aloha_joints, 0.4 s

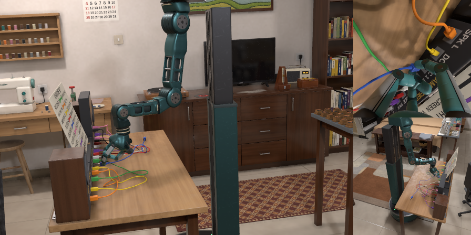R joints -31 3 89 0 -95 25, 430 147 38, 60 7 -80, 79 9 60, 22, tips 0 29 106, 13 7 150, -13 7 150. Torso joints 792. Base. Camera 183 1849 628, -4 -97 -23, -100 6 -5
[-0.548, 0.050, 1.545, 0.001, -1.655, 0.434, 0.15, 0.000, 0.029, 0.106, 0.013, 0.007, 0.150, -0.013, 0.007, 0.150, 0.792, 0.000, 0.000, 0.000]

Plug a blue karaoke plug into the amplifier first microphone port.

[-0.518, 0.123, 1.453, 0.000, -1.640, 0.405, 0.05, 0.000, 0.029, 0.106, -0.005, -0.002, 0.138, 0.005, -0.002, 0.138, 0.792, 0.000, 0.000, 0.000]
